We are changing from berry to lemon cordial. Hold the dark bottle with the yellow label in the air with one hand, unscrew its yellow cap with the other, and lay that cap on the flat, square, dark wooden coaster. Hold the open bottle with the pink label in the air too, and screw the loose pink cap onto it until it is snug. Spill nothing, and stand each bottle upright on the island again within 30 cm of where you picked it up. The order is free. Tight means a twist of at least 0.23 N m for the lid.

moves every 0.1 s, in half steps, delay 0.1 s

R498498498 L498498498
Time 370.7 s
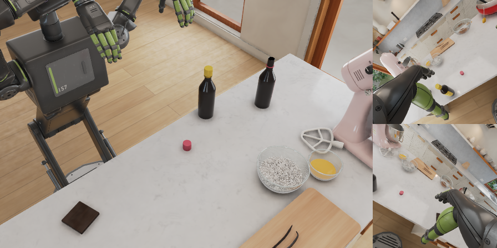C546 R439657484501600500565499424096t515488623i521606624m504606625r487607622l472604602e366625453 L487655527499600500436500577096t515512623i521394624m504394625r487393622l472396602e466646609

hold
Ri501500500r500489501l500498501
Ri502500500m501500500r500458494l502476507
Ri502500500m502500500r502437467l506446496
Rm502500500r503450448l507439468
Rl505462455
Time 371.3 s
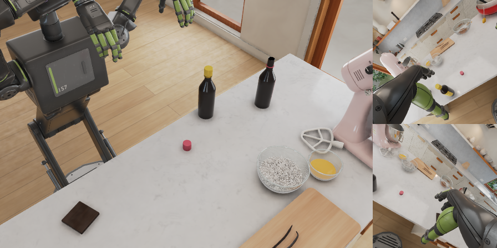C546 R440657484501600500565499424096t515488623i523605624m505606625r488562613l474576609e366625453 L487655526499600500436500577096t515512623i521394624m504394625r487393622l472396602e466646609

Rl501489465
Rl500500486
Rt500501500i500499500m500499500r500501495l500501494 Lt500499500i500501500m500501500r500501500l500501500
R494506485503504494500t500512501i500485501m500488500 L514506500497500508500t500496501i500502501r500502500l500501501
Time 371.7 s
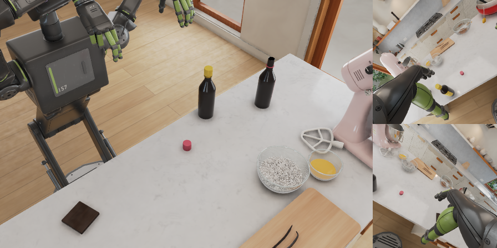C546 R440657484501600500565499424096t515488623i523606624m506606625r490540571l478538563e366625453 L487655526499600500436499577096t515512623i521394624m504394625r487393622l472396602e466646609

R487516461508508483500 L541520505492502521500t500486503i500508502m500505500
R482528434513514472500t500514501i501487500m500488500r500500499 L569534508486504534500t500500501i500501500m500501500
R478536414516518466500t500512500i501490500m500488500 L589544508481504544500i500498500
R475540406518520462500t500506500i500495500m500489500 L600550509482504550500
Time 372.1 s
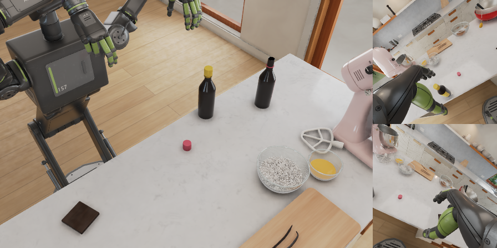C546 R438660476513599505560496420077t515500624i523590625m506594625r490541566l478539560e359628444 L495659528484599494438495578090t515504625i521400626m504397625r487395622l472397603e474654610

R473542405519522459500t500506500i500496500m500495500 L602554512482504552500
R473542406519522459500t500502500i500499500e412564438 L600554513480504551500
R473542406519522459500t500511500i500494500m500497500r500500498l500501498 L598556515480504551500t500501500
R473540410518520462500t500501500i500499500m500499500r500499500l501500500 L592558515477502549500
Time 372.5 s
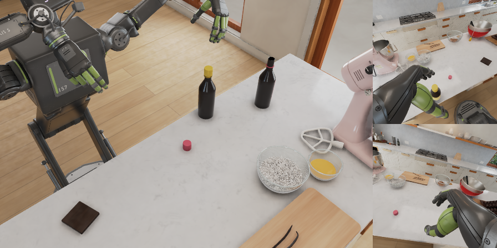C546 R434669456543589514544492411061t515509624i524584625m506585625r490540566l478539560e340640428 L516670530447583481445484582096t515510623i521396625m504396625r487395622l472397603e486667606

R474538416516520464500t501510499i499495500m500494499r500500499l501500499 L584560512477498545500
R477536424516520466500t500496500i500502500m501500500r500500501l500500501 L570562512479496541500e531510458
R483530438513516470500m500501500 L548558511479492531500e522528479
R484526448511512475500 L531556510481490524500e518552496
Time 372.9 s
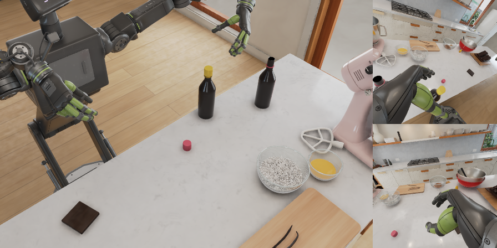C546 R431677437568571516528494404049t516516624i523580625m506581625r490540565l479539559e323658419 L534683532422555469452480585096t515511623i521396625m504396625r487395622l472397603e494670597

R482522452511512477500t500498500 L523560511480488522500e513568507
R482524450511514477500 L514578515476480521500e494594537
R484524450509512477500 L500600516470470520500
R490516469506508485500 L482604516470464516500
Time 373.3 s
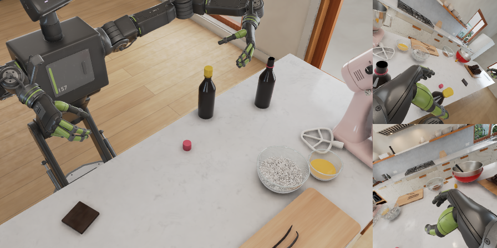C546 R428683425582556514518499402057t515510624i524583625m506583625r490540566l478539560e314671418 L540697534418534453446485583096t515511623i521396625m504396625r487395622l472397603e496685600

L467602514473462511500
L459598513475460507500e401670546
L457600511475458507500e385672519
L460588507477464507500e393638500
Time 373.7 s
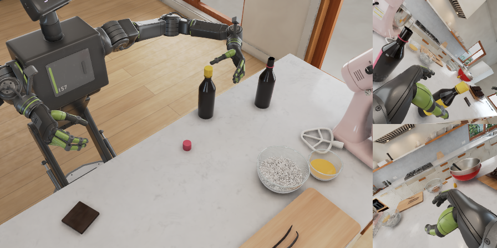C546 R428684421586550513515500401058t515510624i524583625m506583625r490540566l478539560e311675418 L536719536433514427426495567096t515511623i521396625m504396625r487395622l472397603e480719614

L468570506480472504500e417588494
L480544502488484503500e449546496
hold
hold
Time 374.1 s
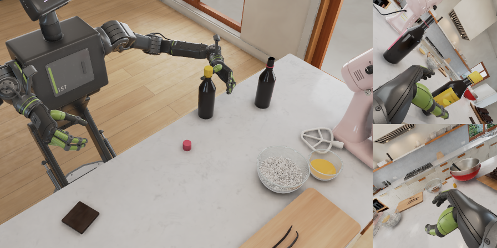C546 R427684421586550513514500401058t515510624i524583625m506583625r490540566l478539560e311675418 L530734537450500413413500550096t515511623i521396625m504396625r487395622l472397603e461740613

L500498500
hold
hold
R496498498
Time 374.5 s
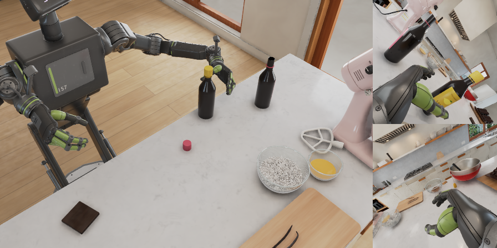C546 R428684421586550513515500401058t515510624i524583625m506583625r490540566l478539560e311675418 L530734537450500413413500550096t515511623i521396625m504396625r487395622l472397603e461741613

L498496498
hold
R498498498
L498498500
hold
L493498495t500494501i500506501m500505500r500505500l500502501
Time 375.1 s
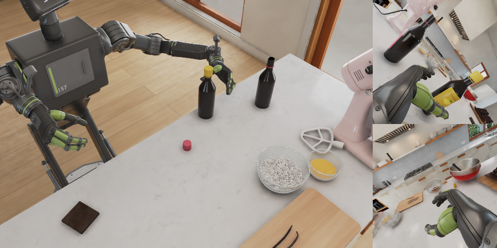C546 R427684421586550513515500401058t515510624i524583625m506583625r490540566l478539560e311675418 L530734537450500413413500550096t515511623i521396625m504396625r487395622l472397603e461740613

L486498480
L478498462m500505500r500505500
L472496447t500493501i500503500m500501500l500503501
L467496441t500498500i500502500m500502500r500502500l500500501
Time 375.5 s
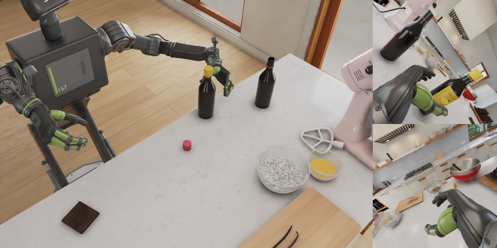C546 R427684421586550513515500401058t515510624i524583625m506583625r490540566l478539560e311675418 L527734533450500413413500550089t515505625i521402626m504400625r488400622l472399604e460741613

L467496445500498498500t500489500i500511500m500512500r500512500l500505502
L472498451i500511500r500512500l501512505e496502500
L477498458t500491500i500510500m500511500r500511500e502498500
L480498468t500482499i500508500
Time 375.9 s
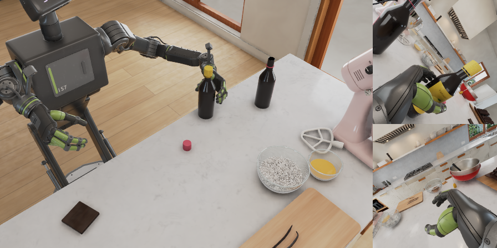C546 R427684421586550513514500401058t515510624i524583625m506583625r490540566l478539560e311675418 L521733521451500413413500549069t515495625i521412626m504410625r488411622l472405607e459743612

L483498476t500500499i500501500m500502500
L488498481t500490499i500506499m500504499r500506500l500505500
Lt500505500i500498500m500501500r499500500l500501500
Li500498500r500499500
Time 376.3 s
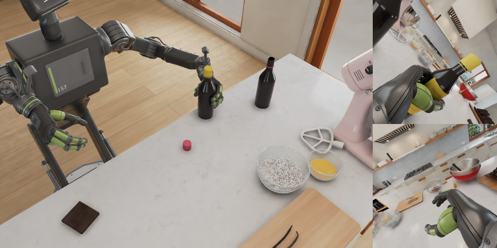C546 R427684421586550513515500401058t515510624i524583625m506583625r490540566l478539560e311675418 L518733515451500413413500549056t515487624i521418626m504416625r488416622l473413609e459744612

Lt500502500i500504500m500503500r500504500
Lt500501500i500505500m500505500r500505500
Li500505500m500505500r500505500
Li500505500m500505500r500505500
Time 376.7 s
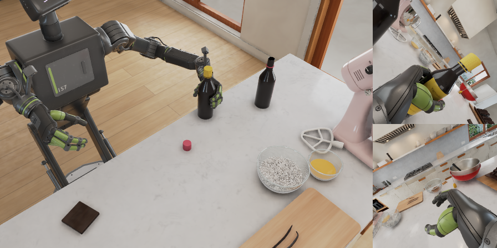C546 R427684421586550513515500401058t515510624i524583625m506583625r490540566l478539560e311675418 L518733515451500413413500549054t515489624i521421625m504419625r487420622l473413609e459744612

Li500505500m500505500r500505500
Li500499500m500505500r501500500
Li500498500m500505500r500499500
L498498500m500505500
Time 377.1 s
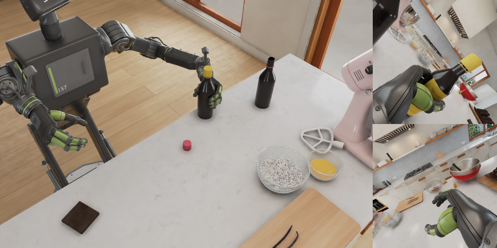C546 R427684421586550513514500401058t515510624i524583625m506583625r490540566l478539560e311675418 L518733515451500413413500549051t515490624i521424626m504425625r487423622l473413609e459744612

Lt500499500i500501500m499500500
Lt501482498i500510499m500503499r500502499
Lt503462491i499520496m500509497r500505499l500501500
Lt505448480i499528491m501515494r500507499l500503501
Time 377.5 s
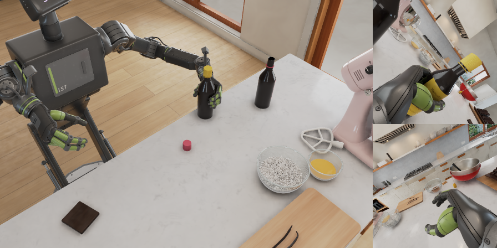C546 R427684421586550513515500401058t515510624i524583625m506583625r490540566l478539560e311675418 L518733515451500413413500549047t515488624i521425625m504427625r487423622l473413609e459744612

Lt504452481m501515494r501508499
Lt504452481i500530491m501518494r501508499
Lr501508499
hold
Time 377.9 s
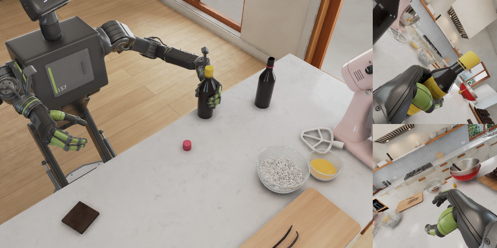C546 R427684421586550513515500401058t515510624i524583625m506583625r490540566l478539560e311675418 L517733515451500413413500549038t517481623i521427624m505430624r488425621l472414610e459744612

hold
hold
hold
L500480500
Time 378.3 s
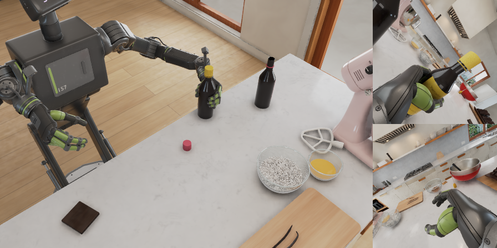C546 R427684421586550513515500401058t515510624i524583625m506583625r490540566l478539560e311675418 L518733515451500413413500549038t517482623i522427624m505430625r488425622l473413610e459744612

L498462500
L495440495r500509498l500502500
L486432487
L466444464e518468516
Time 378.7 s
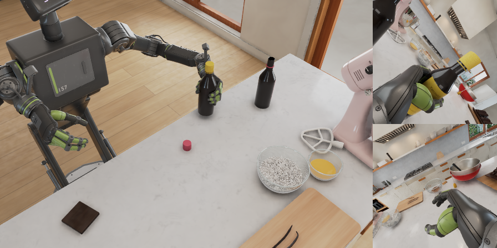C546 R428684421586550513515500401058t515510624i524583625m506583625r490540566l478539560e311675418 L518727514451500413413500549038t516482623i522427624m505430625r488425622l473413610e460741613

L445466440t504453481l500503501e519470512
L433484427e521474508
L429490424e532468502
L431494423e550452498
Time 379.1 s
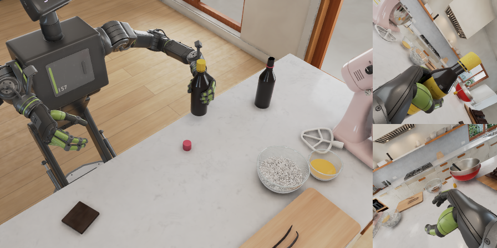C546 R427684421586550513514500401058t515510624i524583625m506583625r490540566l478539560e311675418 L508720503451500413413500549037t515481623i522428624m505431625r488425622l473413609e465735616

L433496425e567436490
L440496434500500498500e574430481
L449494445e573428473
L454494451e572430463
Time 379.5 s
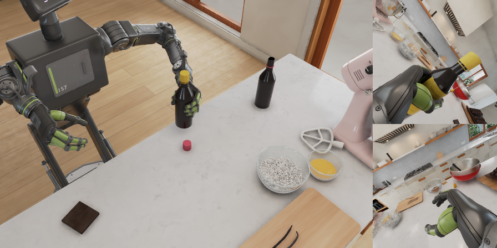C546 R427684421586550513514500401058t515510624i524583625m506583625r490540566l478539560e311675418 L494720487450499413413500550037t516482623i522428624m505431625r488426622l473413609e477724613

L463498458e562444459
L468498465e544470461
L470496469e532490460
L468496467
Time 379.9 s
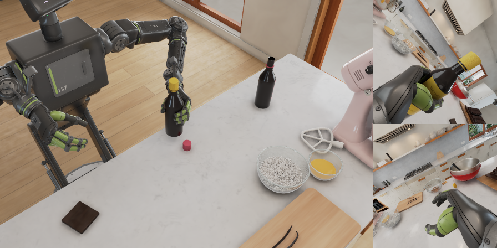C546 R427684421586550513514500401058t515510624i524583625m506583625r490540566l478539560e311675418 L485720477451499413413500549037t516482623i522428624m505431625r488426622l473413609e490715605

L459496456
L445494440i498528492l501502500
L435494429
L431494425
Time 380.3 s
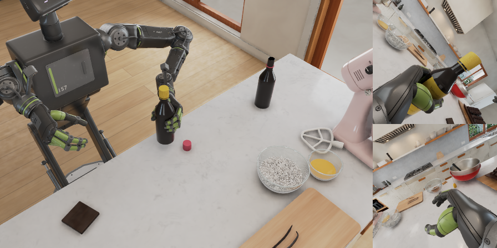C546 R427684421586550513514500401058t515510624i524583625m506583625r490540566l478539560e311675418 L477720467451499413413499549037t515482623i522428624m505431625r488426622l473413609e495722593

L429494426
L429494426
L431494425
L431494425
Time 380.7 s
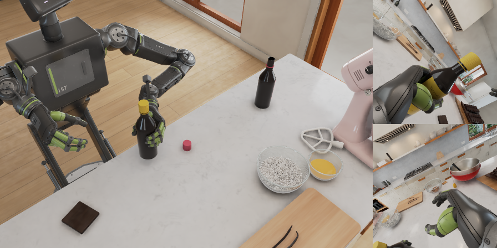C546 R427684420586550513514500401058t515510624i524583625m506583625r490540566l478539560e311675418 L462720449450500413413499550037t515481623i522428624m505431625r488426622l474413609e496736569

L431494425
L431494427
L431494427
L433494427
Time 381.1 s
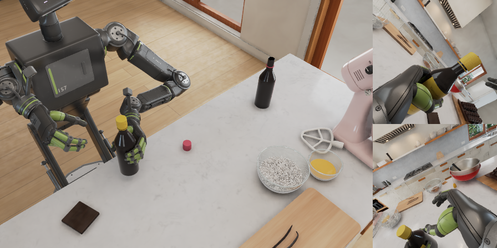C546 R427684420586550513514500401058t515510624i524583625m506583625r490540566l478539560e311675418 L447720432450500413413500550037t515481623i522428624m505431625r488426622l474413609e490744545

L440494434t506453482l500503501
L452494447
L468494467
hold
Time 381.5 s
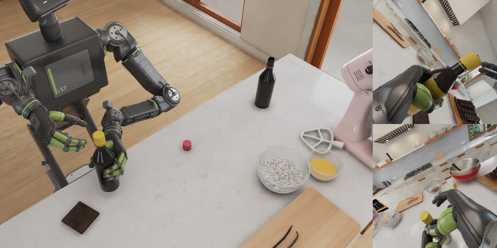C546 R427684420586550513514500401058t515510624i524583625m506583625r490540566l478539560e311675418 L433720417450500413413500550037t516482623i522428624m505431625r488426622l473414609e480747526

L500496504
hold
hold
L500496502502500498500
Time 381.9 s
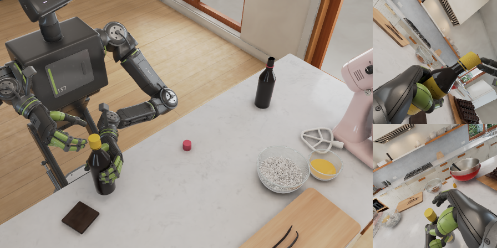C546 R427684421586550513515500401058t515510624i524583625m506583625r490540566l478539560e311675418 L432720415450500413413500550037t516482623i522428624m505431625r488426622l473414610e478747524

R500498502t500504500i500497500m500496500 Li498528492r501509498l500501500
R510506503t501512499i500494500m500495499r500500499l501500499
R524514501t500503500i500497500m500497500r499500500l501500500 L500494504
R536520500t501515498i499492499m500492499r500500498l500500499
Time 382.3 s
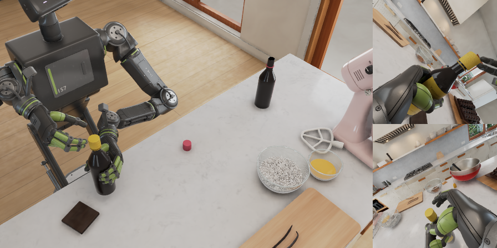C546 R428685420586550513514500401050t515515624i524580625m506580625r490540566l479539560e312675417 L432720415450501413413500550037t516481623i521427624m505431625r488426622l473414609e478747524

R542524501t499499500i500498500m500497501r500500501l500500501
R541524505t500505500i500497500m500498500r500500499l500500499e547490487
R537522510t499494501i500502501r500500501l500500501e543490487
R528514513i500501500m500501500e535494490
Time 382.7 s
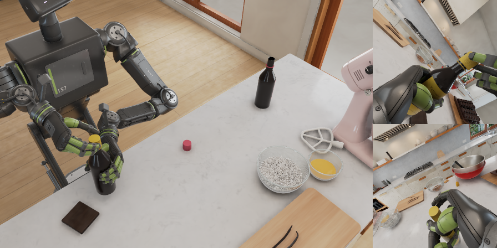C546 R437691420586550513515500401039t515521624i523575625m506576625r490540566l479539560e321673414 L432720415450500413413500550037t516481623i521427624m505431625r488426622l473414609e478747524

R519510512t500503500i500495500m500496500
R511504509t500505500
Rt500505500i500495500m500495500
Rt500504500i500495500m500496500 Lm500516493l499502500
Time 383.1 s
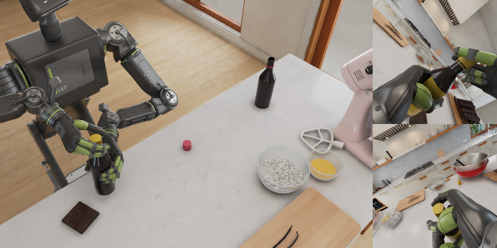C546 R441693421586550513514500401035t515522624i523572625m506573625r490540566l478539560e326672412 L432720415450500413413500550037t516481623i521427624m505431625r488426622l473414609e478747524

Rt500504500i500495500m500496500
Rt500504500i500495500m500496500
Rt500504500i500495500m500496500 Lr500509497l501502500
Rt500504500i500495500m500496500
